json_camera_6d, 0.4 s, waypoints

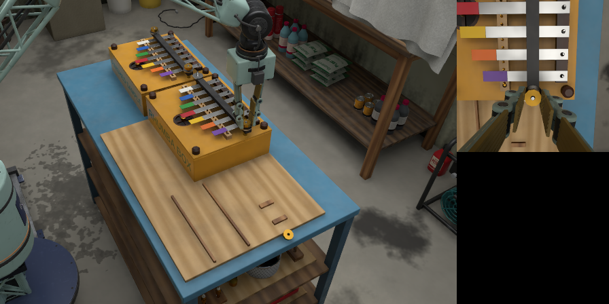R 57 -105 1423, -3 73 68, 92 -24 30, 29. Base. Camera 1072, 3 -73 -68
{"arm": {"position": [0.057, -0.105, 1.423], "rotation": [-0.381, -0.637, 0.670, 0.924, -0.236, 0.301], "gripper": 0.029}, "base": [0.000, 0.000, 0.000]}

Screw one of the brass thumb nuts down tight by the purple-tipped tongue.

{"arm": {"position": [0.057, -0.104, 1.423], "rotation": [0.273, -0.647, 0.712, 0.961, 0.210, -0.178], "gripper": 0.023}, "base": [0.000, 0.000, 0.000]}
